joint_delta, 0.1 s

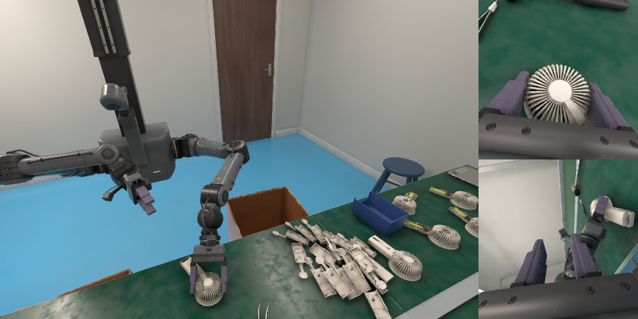R joints 120 24 -91 121 -63 -47 70, 540 43 973, 90 38 -20, -18 -9 -98, 37. L joints 102 37 -105 82 -36 -11 -66, 754 167 779, 74 -27 -61, -34 -94 1, 82. Torso joints 85. Base. Camera 1183 128 1452, -82 29 -48, 35 94 -3

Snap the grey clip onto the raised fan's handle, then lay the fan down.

R500500500500501500499500 L498499500499502500499490
